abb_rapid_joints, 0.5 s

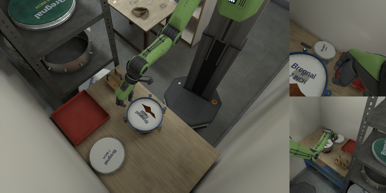R joints 26 8 80 -71 13, 628 -236 204, -2 2 -100, 97 -25 -2, 23, tips 15 28 125, 24 66 126, 6 66 126, -10 40 66. Torso joints 895. Base. Camera 944 79 1116, -38 -25 -89, -55 84 0
MoveAbsJ [26.4,8.0,79.6,-71.0,13.3], vmax, fine, tool0;
g_MoveTo 22.6;
Set_thumb [14.9,28.1,124.6];
Set_index [23.8,65.6,125.9];
Set_middle [6.0,65.8,125.8];
Set_ring [-9.9,39.8,65.8];
Set_torso [895.3];
Set_base [0.0,0.0,0.0];

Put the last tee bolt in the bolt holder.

MoveAbsJ [40.1,-1.4,57.4,-61.0,-0.7], vmax, fine, tool0;
g_MoveTo 22.5;
Set_thumb [15.0,28.0,124.7];
Set_index [23.8,65.7,125.9];
Set_middle [6.0,65.7,125.8];
